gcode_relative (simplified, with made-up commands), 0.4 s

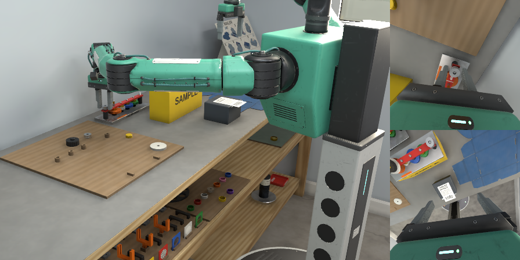R 488 -111 1185, 0 0 -100, 0 -100 0, 110. L 727 335 927, 1 -1 -100, 92 40 0, 35. Base. Camera -630 1278 1496, 63 -68 -38, -72 -69 3

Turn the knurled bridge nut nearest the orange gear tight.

T1 G91 G1 X-0.1 Y-0.3 Z0.0
T2 G91 G1 X-0.2 Y0.6 Z0.2 A0.0 B0.1 C5.9 S0.0
